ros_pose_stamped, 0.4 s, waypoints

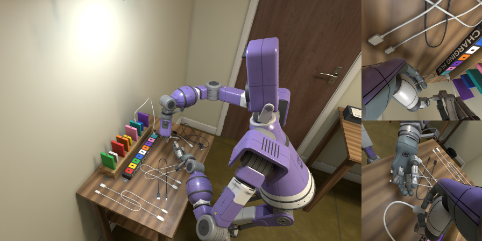R 526 -24 121, 9 -31 -95, -26 91 -32, 4, tips 18 32 107, 18 59 108, 7 45 63, -10 43 56. L 466 1 114, 74 -61 27, -9 31 95, 20, tips 15 -29 124, 24 -64 125, 6 -64 125, -10 -41 66. Base. Camera 182 803 1049, 24 -71 -66, -92 -38 8
right_pose: {position: {x: 0.5262, y: -0.0237, z: 0.1208}, orientation: {x: -0.140, y: 0.977, z: -0.162, w: 0.024}}
right_gripper: {position: 0.0043}
right_thumb: {thumb_x: 0.0178, thumb_y: 0.0325, thumb_z: 0.1070}
right_index: {index_x: 0.0181, index_y: 0.0589, index_z: 0.1081}
right_middle: {middle_x: 0.0066, middle_y: 0.0447, middle_z: 0.0629}
right_ring: {ring_x: -0.0102, ring_y: 0.0428, ring_z: 0.0558}
left_pose: {position: {x: 0.4658, y: 0.0011, z: 0.1139}, orientation: {x: 0.521, y: 0.306, z: 0.272, w: 0.749}}
left_gripper: {position: 0.0197}
left_thumb: {thumb_x: 0.0148, thumb_y: -0.0294, thumb_z: 0.1244}
left_index: {index_x: 0.0235, index_y: -0.0642, index_z: 0.1253}
left_middle: {middle_x: 0.0064, middle_y: -0.0642, middle_z: 0.1254}
left_ring: {ring_x: -0.0102, ring_y: -0.0406, ring_z: 0.0655}
base: {forward: 0.0000, left: 0.0000, turn_left: 0.000}

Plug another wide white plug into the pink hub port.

right_pose: {position: {x: 0.5260, y: -0.0238, z: 0.1208}, orientation: {x: -0.140, y: 0.977, z: -0.162, w: 0.024}}
right_gripper: {position: 0.0000}
right_thumb: {thumb_x: 0.0188, thumb_y: 0.0484, thumb_z: 0.0979}
right_index: {index_x: 0.0218, index_y: 0.0432, index_z: 0.0980}
right_middle: {middle_x: 0.0066, middle_y: 0.0447, middle_z: 0.0628}
right_ring: {ring_x: -0.0101, ring_y: 0.0416, ring_z: 0.0568}
left_pose: {position: {x: 0.4659, y: 0.0024, z: 0.1138}, orientation: {x: 0.519, y: 0.311, z: 0.273, w: 0.748}}
left_gripper: {position: 0.0188}
left_thumb: {thumb_x: 0.0149, thumb_y: -0.0297, thumb_z: 0.1244}
left_index: {index_x: 0.0235, index_y: -0.0639, index_z: 0.1252}
left_middle: {middle_x: 0.0064, middle_y: -0.0639, middle_z: 0.1254}
left_ring: {ring_x: -0.0102, ring_y: -0.0406, ring_z: 0.0656}
base: {forward: 0.0000, left: 0.0009, turn_left: 0.000}
